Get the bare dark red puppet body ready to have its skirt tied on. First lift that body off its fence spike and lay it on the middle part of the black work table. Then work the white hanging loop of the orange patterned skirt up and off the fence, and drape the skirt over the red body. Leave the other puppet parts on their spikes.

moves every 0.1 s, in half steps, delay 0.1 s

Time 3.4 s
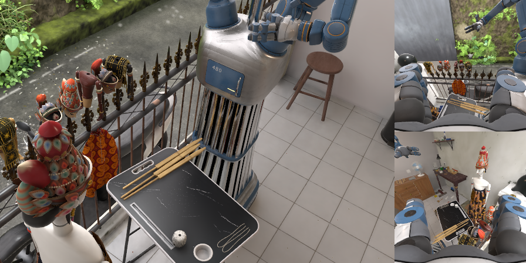C543 R443651619529521407405513473115t500428616i515570617m485570617e496604677 L569640525411515543545505589115t500572616i515429617m485429617e638602569

hold
R500502500 L500502500
R500508500e500510500 L500508500e500510500
R501518502e500520500 L501518502e500520500
R501528502e502530499 L501528502e501530502
R500536500e502536499 L500536500e500536500
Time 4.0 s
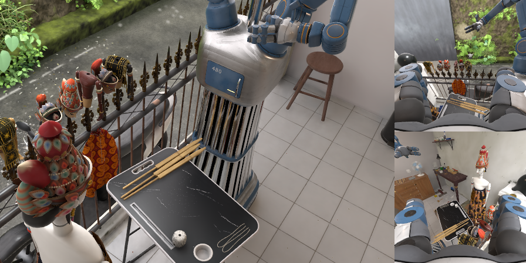C543 R443653619529521407405513473115t500428616i515570617m485570617e496606677 L569643525411516544545504589115t500572616i515429617m485429617e638604569

R500542500e498542501 L500544500e499540498
R500550500e496542501 L500550500e501542496
R500548500e496542501 L500548500e501542497
R500540500e500540500 L501540502e500540500
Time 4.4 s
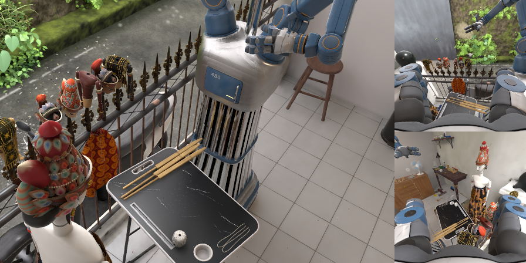C543 R443664619529521407405513473115t500428616i515570617m485570617e495617677 L569654525411515543545504589115t500572616i515429617m485429617e638615569

R501538502e502540499 L501538502e499540503
R503540501e502540499 L501538502e500540500
R500540500e500540500 L500540500e500540500
R500538500e500540500 L500538500e500540500
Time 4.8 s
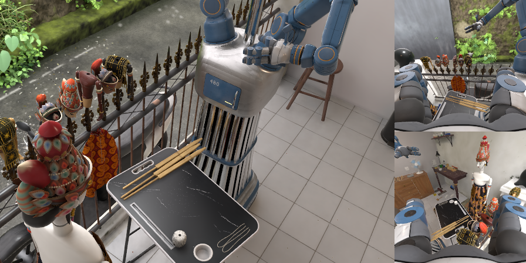C543 R443672619529521407405513473115t500428616i515570617m485570617e495624677 L569662525411515544545505589115t500572616i515429617m485429617e638622569

R500540500e500540500 L500540500e500540500
R501538502e500540500 L502538499e500540500
R501540502e500540500 L501540502e500540500
R500538500e500540500 L501538502e500540500
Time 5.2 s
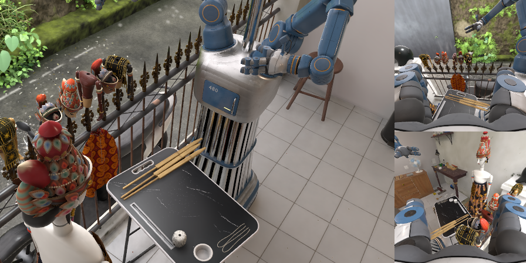C543 R443681619529521407405513473115t500428616i515570617m485570617e495633677 L569671525411515543545505589115t500572616i515429617m485429617e638631569

R500536500e502540499 L500536500e500540500
R500538500e502540499 L500538500e500540500
R500540500e500540500 L500540500e500540500
R500540500e500540500 L500540500e500540500
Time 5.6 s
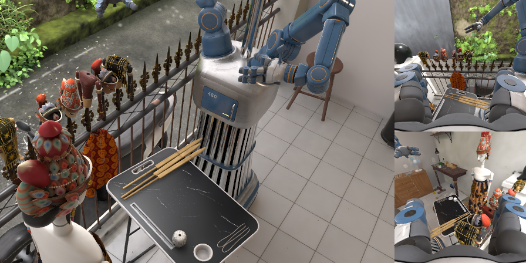C543 R443690619529521407405513473115t500428616i515570617m485570617e495642677 L569680525411515544545505589115t500572616i515429617m485429617e638640569

R501540502e500540500 L501540502e500540500
R501538502e500540500 L501538502e500540500
R500538500e500540500 L502538499e500540500
R502538499e500540500 L500538500e500540500
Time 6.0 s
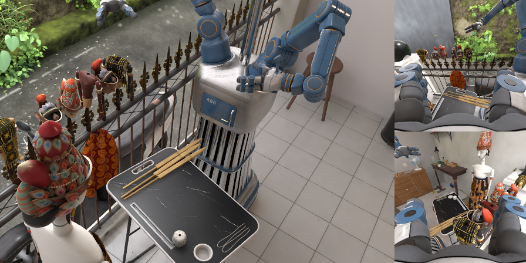C543 R443699619529521407405513473115t500428616i515570617m485570617e495651677 L569689525411515544545504589115t500572616i515429617m485429617e638649569

R502540499e500540500 L500540500e500540500
R501540502e500540500 L500540500e500540500
R501538502e500540500 L501538502e500540500
R500530500e504538499 L501532502e499538504
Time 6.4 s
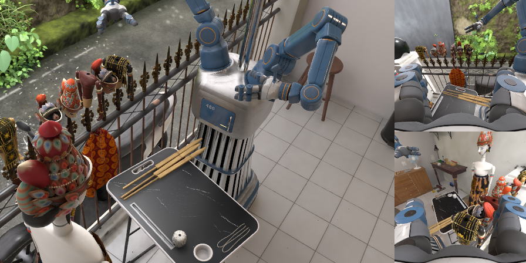C543 R443708619529521407405513473115t500428616i515570617m485570617e495660677 L569698525411516543545505589115t500572616i515429617m485429617e638658569

R500522500e504530499 L500522500e499532504
R500512500e502518499 L500510500e501518502
hold
hold
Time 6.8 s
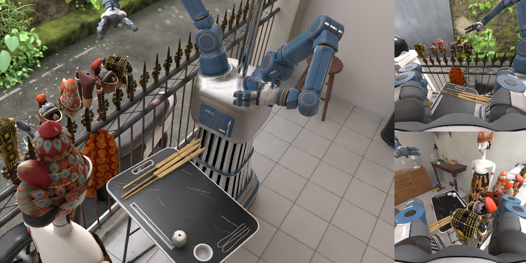C543 R443713619529521407405513473115t500428616i515570617m485570617e496667677 L569703525411515544545504589115t500572616i515429617m485429617e638664569

hold
hold
hold
L487506505t500497500i500505500m500505500
L471512508499498498500t500490500i500510500m500510500
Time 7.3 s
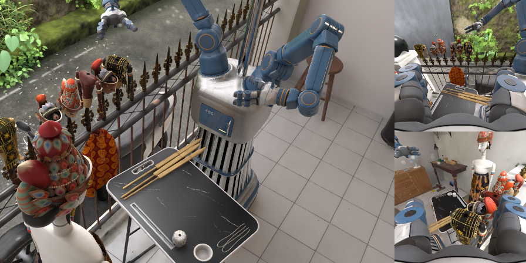C543 R443713619529521407405513473115t500428616i515570617m485570617e496667677 L569703525411516543545505589115t500572616i515429617m485429617e638664569

L448518514t500488500i500512500m500512500
L429520521499498496500t500489499i500511499m500511499
L414524526500496494500t500490499i500511499m500511499
L406526527500496494500t500489500i500511500m500511500
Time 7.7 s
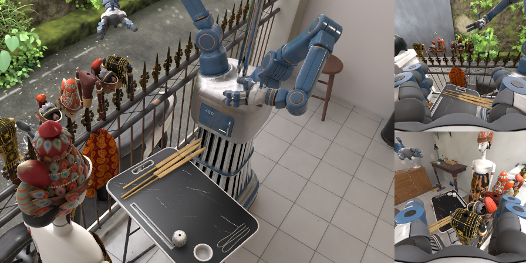C543 R443713619529521407405513473115t500428616i515570617m485570617e496667677 L558706528411517543544504590098t500561616i515441618m485441618e636664568

L404528528498496494500t500488500i500512500m500512500
L403528526498496494500t500488500i500512500m500512500
L402528529498496494500t500497500i500502500m500502500
L402528529499496496500t500490499i500508499m500508499
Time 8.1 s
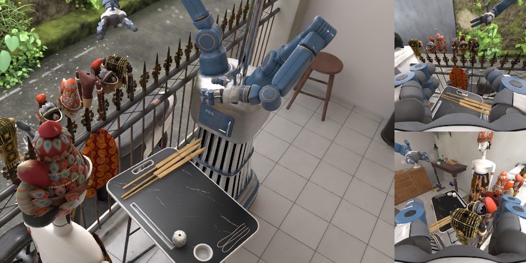C543 R443713619529521407405513473115t500428616i515570617m485570617e496667677 L537712534411522540542503591073t500549616i515453617m485453617e629665565

L402528529499496496500t500497500i500503500m500503500
L401528527498496494500t500493500i500506500m500506500
L401528527498496494500t500487498i500512499m500512499
L401526527500494494500t500500501i500500501m500500501
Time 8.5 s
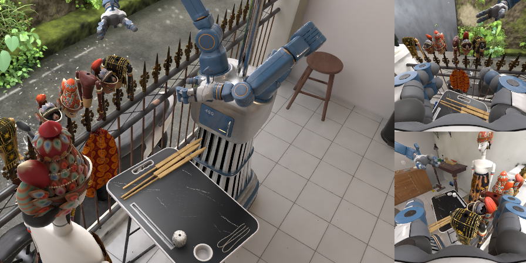C543 R443713619529521407405513473115t500428616i515570617m485570617e496667677 L512720541411526538540502592061t500542616i515459617m485459617e616670557

L403528526500494494500t500503500i500498500m500498500
L402528529498496494500
L402528529499496496500
L401526527499496496500
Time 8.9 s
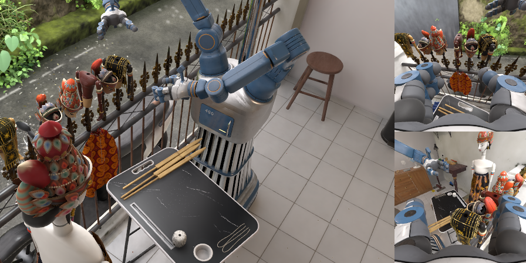C543 R443713619529521407405513473115t500428616i515570617m485570617e496667677 L493725547411530535537501593059t500542616i515460617m485460617e605674554

L401526527498496494500
L401528527498494494500
L401528527499494496500
L403528526499496496500
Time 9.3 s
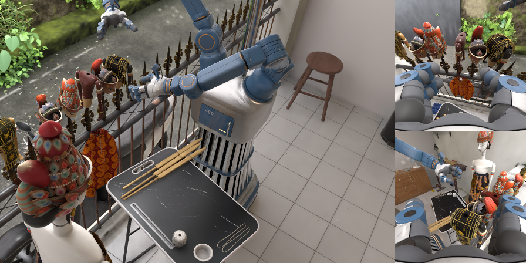C543 R443713619529521407405513473115t500428616i515570617m485570617e496667677 L471731553412533533535501594062t500543616i515458617m485458617e587681554

L411526523499496496500
L421522522499496496500
L441514515
L463508509499498498500
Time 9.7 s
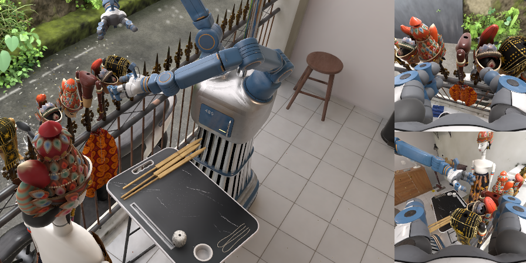C543 R443713619529521407405513473115t500428616i515570617m485570617e496667677 L451737559412537530533500595062t500543616i515458617m485458617e569690559

L482504504
hold
hold
hold
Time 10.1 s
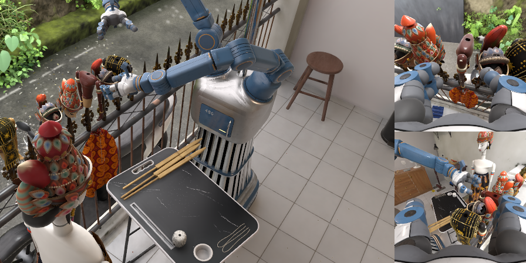C543 R443713619529521407405513473115t500428616i515570617m485570617e496667677 L446738560412537529532500595062t500543616i515458617m485458617e564692562

hold
L487504507t500497500i500503500m500503500
L473510514t500495500i500505500m500505500
L462516520
L456518520500498500500t500495500i500505500m500505500
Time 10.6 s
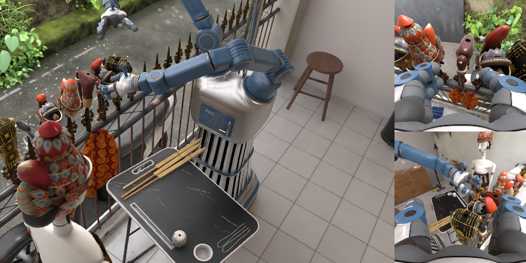C543 R443713619529521407405513473115t500428616i515570617m485570617e496667677 L443740561412537529532500595059t500542616i515460617m485460617e562694563

L457518517t500495500i500505500m500505500
L461516516t500495500i500505500m500505500
L466514512t500495500i500505500m500505500
L472512510500500500500t500495500i500505500m500505500
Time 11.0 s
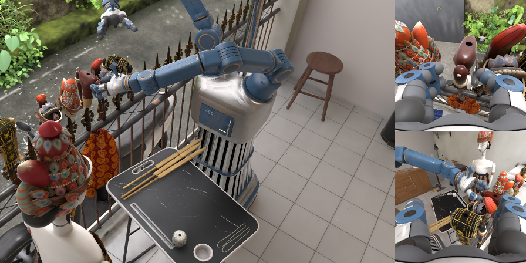C543 R443713619529521407405513473115t500428616i515570617m485570617e496667677 L434744565412537529531500595049t500536616i515465617m485465617e553702569

L485506505t500495500i500505500m500505500
Lt500495500i500505500m500505500
Lt500495500i500505500m500505500
Lt500495500i500505500m500505500
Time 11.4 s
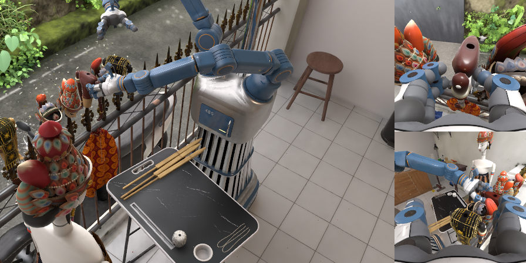C543 R443713619529521407405513473115t500428616i515570617m485570617e496667677 L430745566412538529531500595038t500531616i515470617m485470617e550706571

Lt500495500i500505500m500505500
Lt500495500i500505500m500505500
Lt500495500i500505500m500505500
Lt500495500i500505500m500505500
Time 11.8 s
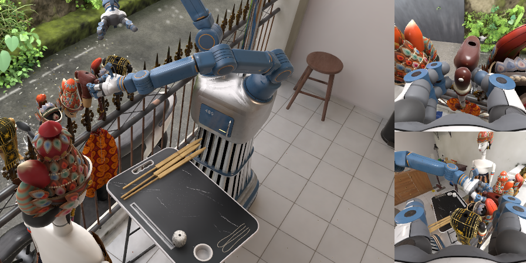C543 R443713619529521407405513473115t500428616i515570617m485570617e496667677 L430745566412537529531500595028t500526616i515475617m485475617e550706571

Lt500495500i500505500m500505500
Lt500495500i500505500m500505500
Lt500495500i500506500m500506500
Lt500499500i500506500m500506500
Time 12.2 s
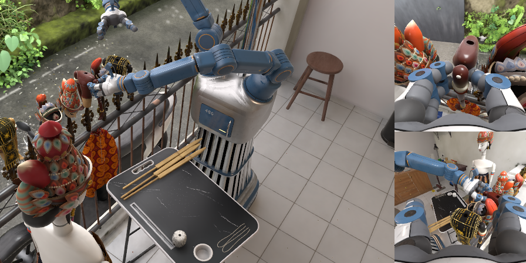C543 R443713619529521407405513473115t500428616i515570617m485570617e496667677 L430745566412537529531500595018t500521616i515480618m485480618e550706571

Lt500501500i500506500m500501500
Li500507502m500500499
L500496500i500508501
L500482500i500508500
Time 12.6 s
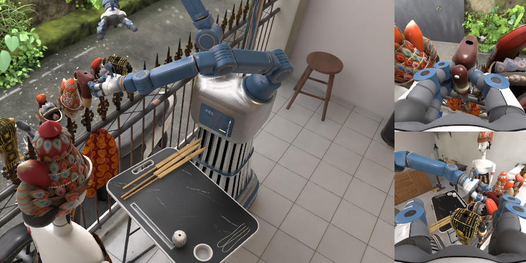C543 R443713619529521407405513473115t500428616i515570617m485570617e496667677 L430745566412537529531500595014t500520616i515485619m485483618e550706571

L501466497t500497499i500506499m500502500
L503450497t500490495i500508495m500508497
L505438496t500483490i500513491m500514493
L508430497t500480487i500516488m500516491
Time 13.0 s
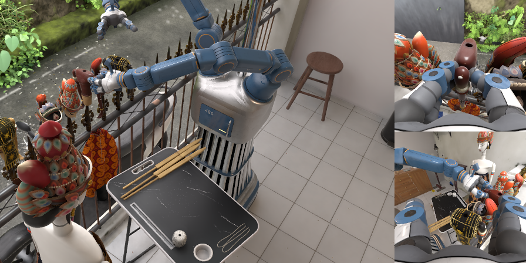C543 R443713619529521407405513473115t500428616i515570617m485570617e496667677 L430739566412537529531500595013t500521617i515489621m485483618e550703572

L510426499i501516488
L514422497i501517488
L523426494499500498500m501513492
L541442483497500497500t500482489
